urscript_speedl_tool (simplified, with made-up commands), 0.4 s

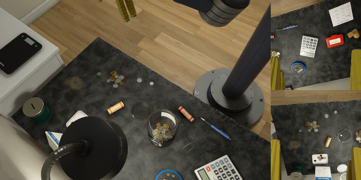R -99 521 597, 0 100 0, 66 0 -75, 110. L 389 542 150, 0 100 0, 67 0 -75, 110. Camera 930, -6 88 48, 100 7 0

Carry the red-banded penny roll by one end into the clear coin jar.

right: speedl(in_tool([0.002, 0.011, 0.010, 0.00, 0.00, 0.00]), a=5)
right: rq_move(56)
left: speedl(in_tool([0.000, 0.000, 0.000, 0.00, 0.00, 0.00]), a=5)
left: rq_move(0)
